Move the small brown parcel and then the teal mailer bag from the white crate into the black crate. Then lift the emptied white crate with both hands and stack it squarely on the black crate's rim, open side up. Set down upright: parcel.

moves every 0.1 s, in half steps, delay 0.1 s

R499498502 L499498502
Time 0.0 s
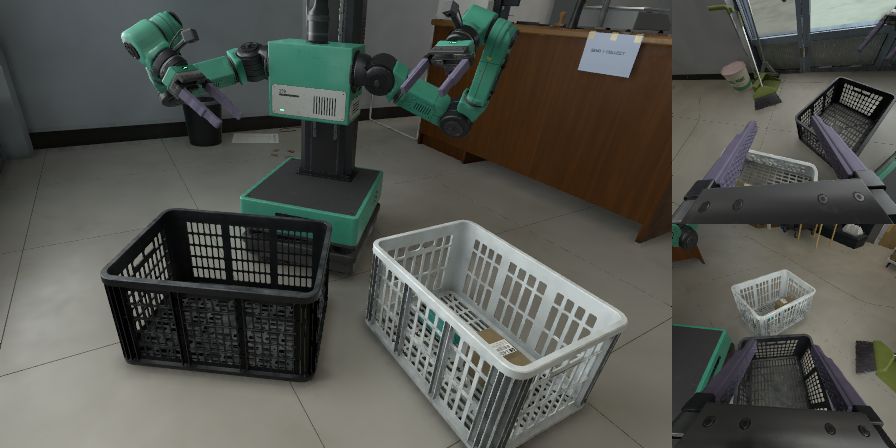C528 R447552468577559476473497404080e387551547 L546532464444553436430510570080e591560539

L499510506503502497500
L500530513508504493500
L502554521512508488500
L502574529516512485500
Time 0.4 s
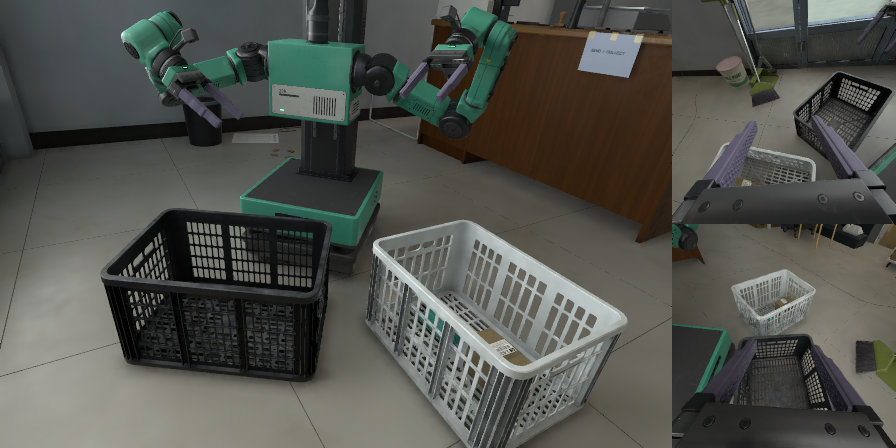C528 R447552468577559477473497404080e387551547 L546536465444557439431510572080e591561540

L502588534521514483500
L503598537524514482500
L502602538524516480500
L502602538524516482500
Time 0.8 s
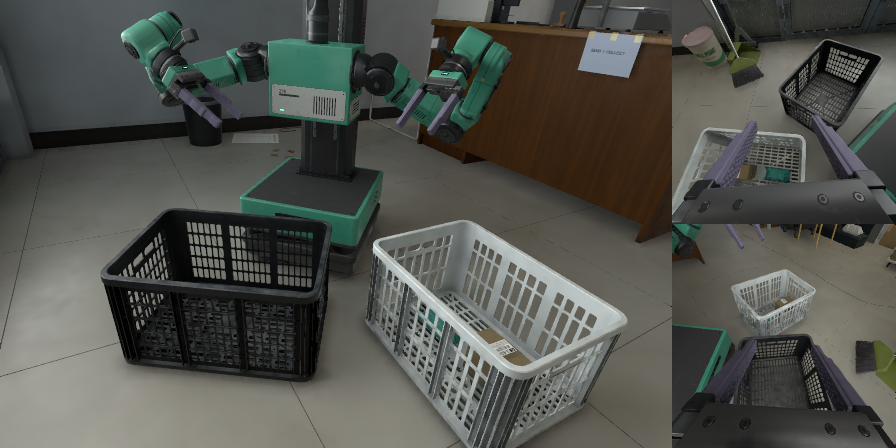C528 R447552468577559477473497404080e387551547 L546556472447571455440506580080e589566545

L504594535519514482500e496508533
L505584531517512483500e504494539
L503570528514512484500e506486534
L502560523510510487500e502492525
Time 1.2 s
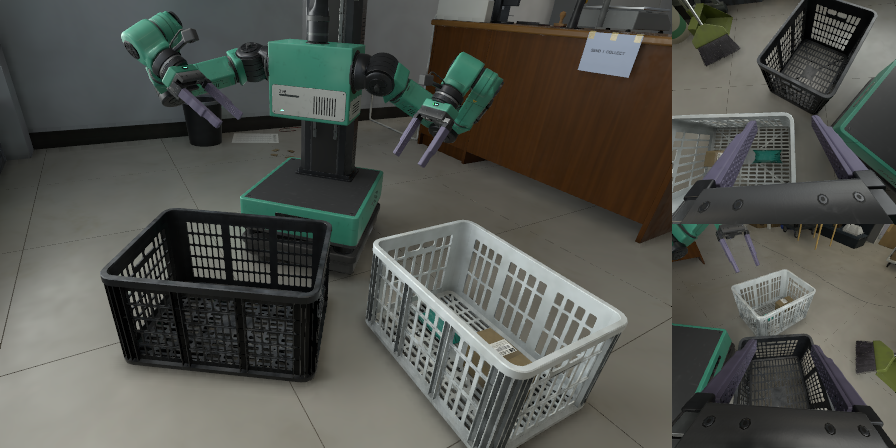C528 R447552468577559477473497404080e387551546 L547575479453583471449501586080e588569553

L501546516507506490500
L503534512505504494500
L500520509504504495500
hold
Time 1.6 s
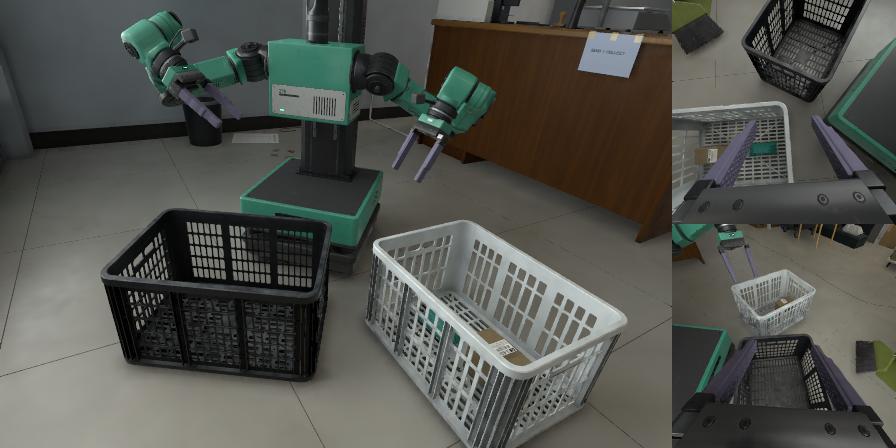C528 R447552468577559477473497404080e387551547 L548585483457587477453500588080e588568557

hold
hold
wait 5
R499500497497502501500
R493502490497504503500
